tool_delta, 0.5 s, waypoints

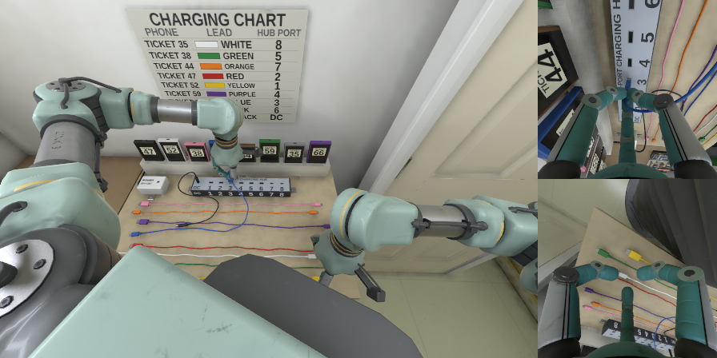R 139 512 155, 0 100 0, -100 0 2, 29, tips 0 -22 133, 20 11 132, -19 11 133. L -131 519 452, -11 99 8, 49 12 -86, 0, tips 0 7 146, 8 -5 147, -7 -4 147. Base. Head 27 50. Camera 598, 0 77 64, 100 0 0

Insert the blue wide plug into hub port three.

R499500500500500500499t500500500i500500500m499499500 L500502513500500500501t500488493i484511489m517509489 B500500500
